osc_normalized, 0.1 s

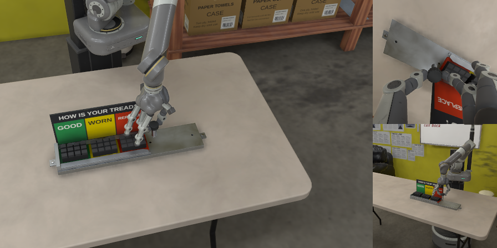R 594 -102 113, 0 0 -100, 11 -99 0, 28, tips 0 -28 175, 30 95 176, 0 24 178, -30 96 176. Base. Camera 1528 -684 1301, -54 42 -73, 57 82 5

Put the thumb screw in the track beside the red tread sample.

[-0.003, -0.005, -0.003, 0.000, 0.000, 0.000, 0.82, 0.000, 0.000, 0.000, 0.000, 0.000, 0.000, 0.000, 0.000, 0.000, 0.000, 0.000, 0.000, 0.000, 0.000, 0.000]
